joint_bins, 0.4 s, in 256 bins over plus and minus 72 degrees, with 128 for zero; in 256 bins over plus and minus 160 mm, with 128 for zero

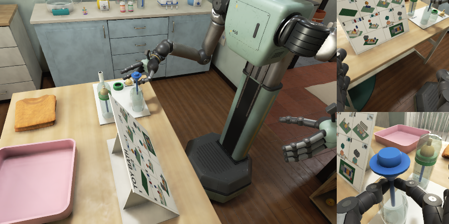R joints -3 12 8 120 -51 -30 120, 585 -147 985, 80 52 -31, 55 -83 3, 4, tips 0 -13 144, 23 85 142, 0 8 146, -23 85 142. L joints 98 133 -92 123 -53 42 142, 328 461 1107, 63 -60 -50, -70 -71 -2, 126, tips 0 76 145, 23 -74 147, 0 -74 147, -23 -74 147. Torso joints 768. Base. Camera 867 671 1569, -37 -64 -67, -89 45 6

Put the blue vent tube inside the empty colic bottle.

125 126 127 123 132 132 120 0 128 125 129 128 128 128 128 132 130 128 128 128 128 128 128 128 128 128 128 255 128 128 128 128 128 128 128 128 128 128 128 128 128 128 128 128
